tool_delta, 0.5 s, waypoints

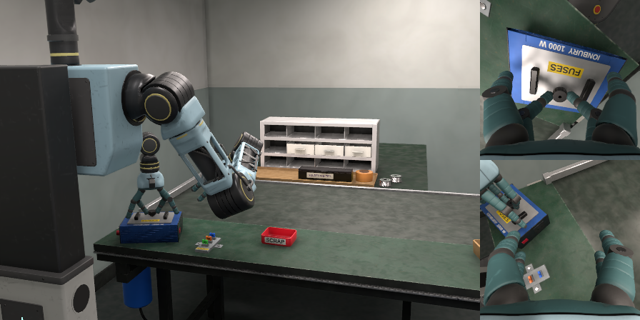R -93 442 1562, -50 71 50, 71 0 70, 112, tips 19 -66 131, 19 66 131, -19 66 131, -19 -66 131. L -291 510 1549, 0 100 -1, -97 0 -23, 112, tips 19 75 127, 19 -75 127, -19 -18 130, -19 18 130. Base. Camera 591, -1 22 98, 100 2 0

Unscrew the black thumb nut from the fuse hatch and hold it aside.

R500500500t500500500i500500500m500500500r500500500 L487481498501499345500t500500500i500500500m500517493r500483493 B500500500
